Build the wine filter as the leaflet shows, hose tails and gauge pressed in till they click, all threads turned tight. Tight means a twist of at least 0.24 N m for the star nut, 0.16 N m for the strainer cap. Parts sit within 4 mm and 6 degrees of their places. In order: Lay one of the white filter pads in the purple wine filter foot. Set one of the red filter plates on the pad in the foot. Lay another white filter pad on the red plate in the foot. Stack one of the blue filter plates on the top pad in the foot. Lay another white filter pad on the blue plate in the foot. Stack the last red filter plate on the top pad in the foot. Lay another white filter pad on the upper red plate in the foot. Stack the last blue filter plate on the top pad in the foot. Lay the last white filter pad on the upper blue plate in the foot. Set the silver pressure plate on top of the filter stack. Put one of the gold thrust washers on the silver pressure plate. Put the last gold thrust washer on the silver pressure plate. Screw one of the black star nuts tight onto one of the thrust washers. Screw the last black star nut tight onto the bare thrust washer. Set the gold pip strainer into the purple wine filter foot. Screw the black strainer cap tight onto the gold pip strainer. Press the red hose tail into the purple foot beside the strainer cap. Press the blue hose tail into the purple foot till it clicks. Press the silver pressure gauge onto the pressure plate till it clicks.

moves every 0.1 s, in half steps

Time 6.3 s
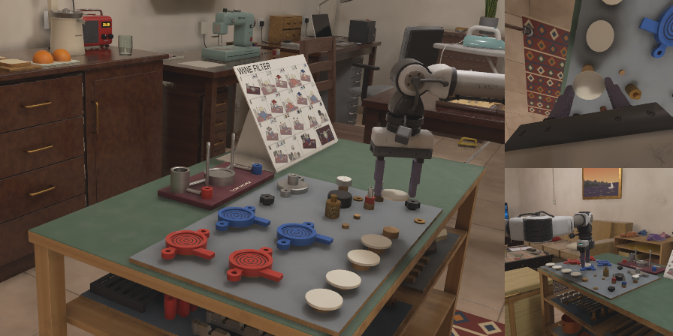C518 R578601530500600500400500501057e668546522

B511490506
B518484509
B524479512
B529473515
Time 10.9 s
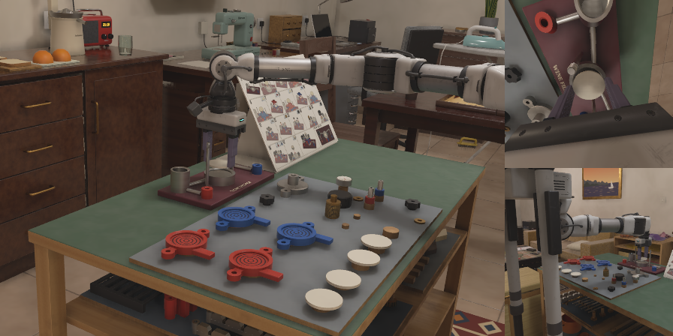C518 R488611594500600500414500551057e579549591

R506522498
R506528498
R503522501499500498511
R500514500
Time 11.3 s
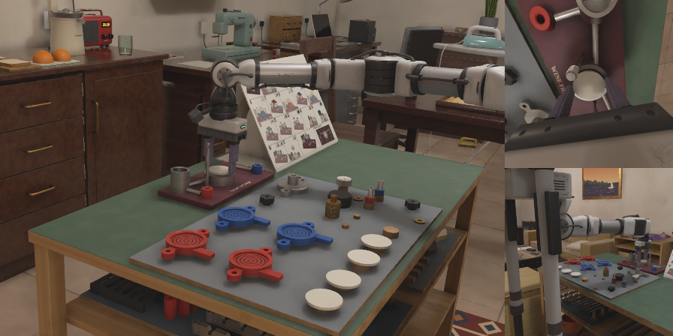C518 R489615594500600500414500551057e579551591

hold
hold
R500500500
hold
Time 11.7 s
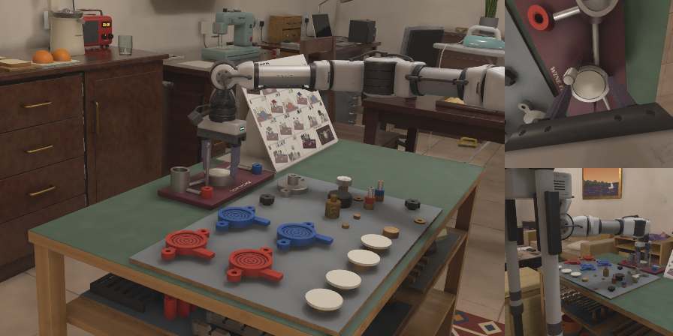C518 R489616594500600500414500551068e579552591

hold
hold
R500488500
R500472500
R499446498
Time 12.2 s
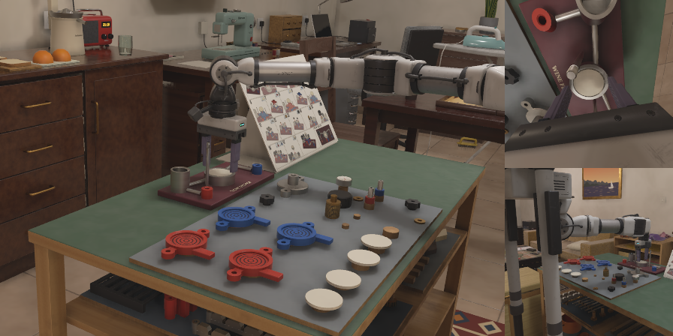C518 R489612593500600500414500551068e579550591

R499424492500500500521
R496400476
R495392455500496500500
R490418421500494500500
